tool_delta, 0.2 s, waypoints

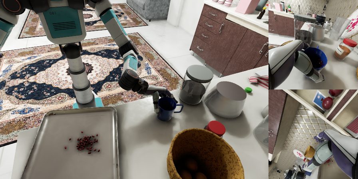R -439 290 385, 99 -12 11, 11 4 -99, 93, tips 15 -10 122, 21 103 119, 4 105 123, -13 105 119, -28 101 98. L 172 536 442, 48 64 -60, -78 1 -62, 93, tips 15 10 122, 21 -104 119, 4 -105 123, -13 -106 120, -28 -102 98. Camera 595, 3 69 72, 100 -4 0

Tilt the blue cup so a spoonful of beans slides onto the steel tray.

R500501500 L501500501t500500500i500500500m500500500r500500500l500500500
